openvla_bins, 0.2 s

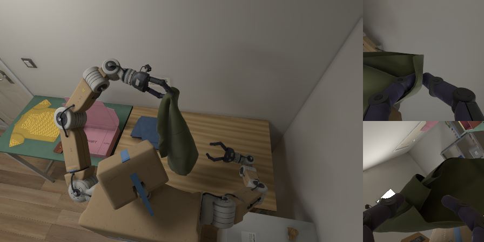R 168 168 1193, -95 -29 -5, -30 93 22, 50, tips 0 -34 146, 0 33 146. L -43 -107 775, 93 37 2, 22 -51 -83, 0, tips 0 4 147, 0 -11 147. Base. Camera 2144, -5 -60 -80

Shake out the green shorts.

119 127 127 148 125 138 101 128 128 128 128 128 128 127 125 120 128 128 128 0 128 128 128 128 128 128 128 128 128
